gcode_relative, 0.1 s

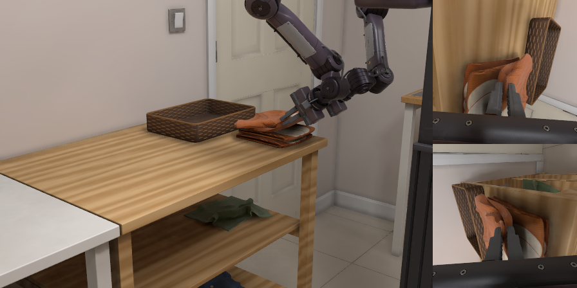R 370 -84 911, 81 11 -58, -59 -1 -81, 7. L 366 57 912, 81 2 -59, 59 1 81, 7. Base. Camera -591 1471 1341, 63 -72 -29, -75 -66 -1

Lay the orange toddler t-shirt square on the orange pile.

T1 G91 G1 X-2.4 Y0.2 Z-4.0 A-0.4 B-0.6 C-0.1 S6.5
T2 G91 G1 X-2.0 Y-0.2 Z-4.0 A-0.3 B-0.6 C-0.1 S7.6
